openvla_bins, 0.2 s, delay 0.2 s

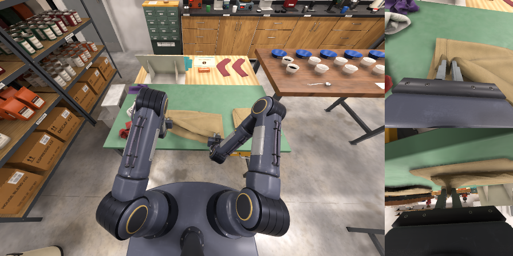R 162 50 864, 14 -42 90, -99 -14 8, 13. L -186 -59 930, 0 -36 93, 100 0 0, 13. Base. Head 0 55. Camera 1592, 0 -57 -82

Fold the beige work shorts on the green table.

128 135 122 123 131 134 74 128 135 122 129 128 128 74 128 128 128 128 128
